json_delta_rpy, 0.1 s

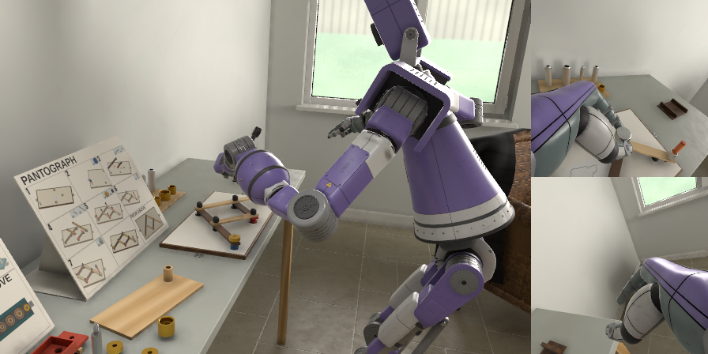R 395 -483 1001, 79 21 -58, 25 -97 0, 19, tips 15 23 124, 15 71 126, 7 44 74, -10 40 66. L 515 70 975, -10 -76 -65, -99 13 0, 9, tips 16 -29 124, 15 -62 126, 7 -45 63, -10 -43 55. Base. Camera -103 1367 1422, 36 -88 -30, -92 -39 4

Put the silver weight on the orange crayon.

{"right": {"grip": 0.19}, "left": {"position": {"x": 1.5, "y": -23.4, "z": -0.1}, "rotation": {"roll": 0.1, "pitch": 0.0, "yaw": -3.1}, "grip": 0.00}}
